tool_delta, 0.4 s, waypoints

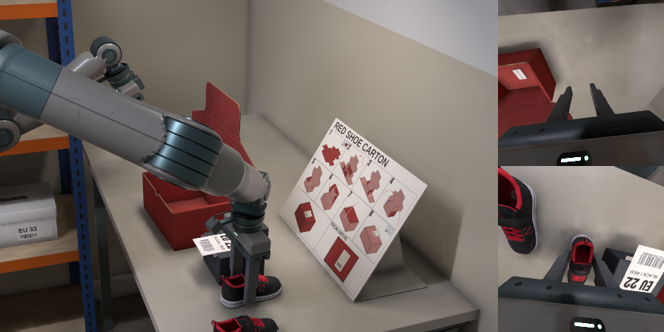R 10 873 1263, -3 100 6, -46 -7 89, 54. L -260 726 1815, 38 91 18, -42 0 91, 44. Base. Camera 898, 1 42 91, 100 -3 0

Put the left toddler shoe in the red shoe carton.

R505512435502478496490 L500500500500500500500 B500500500
